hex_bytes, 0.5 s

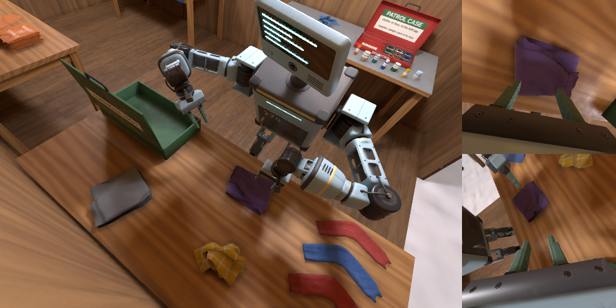R -48 676 637, 47 82 -33, -76 19 -62, 35. L 240 814 448, -17 98 10, -87 -20 45, 70. Base. Camera 941, 9 81 58, 99 -11 0

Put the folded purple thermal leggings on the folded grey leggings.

800800800800800800ADB81063A8727708138065C6800800800
